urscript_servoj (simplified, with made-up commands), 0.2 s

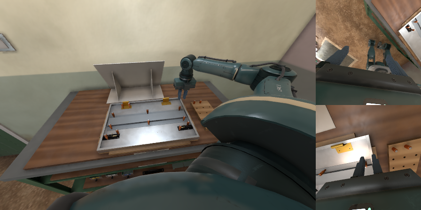R joints 71 84 -73 97 88 -88 44, 399 -487 95, 0 0 -100, -51 -86 0, 21. L joints 150 55 -113 111 -50 105 -126, 333 249 372, 0 0 -100, 0 -100 0, 110. Torso joints 392. Base. Head -39 42. Camera 94 -53 487, 58 -47 -67, -63 -78 0
right: servoj([1.2309, 1.4599, -1.2763, 1.6914, 1.5278, -1.5293, 0.7613])
right: rq_move(206)
left: servoj([2.6157, 0.9609, -1.9657, 1.9318, -0.8650, 1.8295, -2.1953])
left: rq_move(0)
set_torso([0.392])
set_base([0.000, 0.000, 0.0000])
set_head([-0.6801, 0.7313])

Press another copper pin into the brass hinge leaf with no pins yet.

right: servoj([1.2020, 1.5611, -1.2759, 1.6745, 1.5568, -1.4979, 0.6491])
set_base([0.000, 0.000, -0.0001])
set_head([-0.6782, 0.7293])
